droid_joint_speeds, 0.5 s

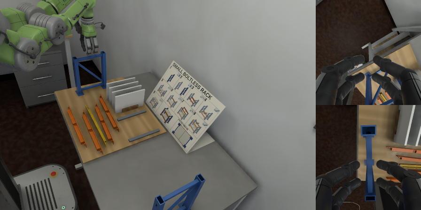R joints -47 40 41 19 136 125 -92, 485 231 273, 0 0 -100, 8 -100 0, 28, tips 18 -22 146, 18 22 146, -18 22 146, -18 -22 146. L joints 26 7 69 40 114 155 -125, 517 414 300, 0 -1 -100, 84 -55 1, 14, tips 18 15 147, 18 -15 147, -18 -14 147, -18 15 146. Torso joints 841. Base. Camera 167 -836 872, 47 59 -65, 84 -52 13

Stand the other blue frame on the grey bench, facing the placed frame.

[-0.01, -0.05, -0.02, 0.04, 0.02, -0.06, 0.02, 0.77, 0.000, 0.000, 0.000, 0.000, 0.000, 0.000, 0.000, 0.000, 0.000, 0.000, 0.000, 0.000, 0.00, 0.00, 0.00, 0.00, 0.00, 0.00, 0.00, 0.89, 0.000, 0.000, 0.000, 0.000, 0.000, 0.000, 0.000, 0.000, 0.000, 0.000, 0.000, 0.000, 0.000, 0.000, 0.000, 0.000]
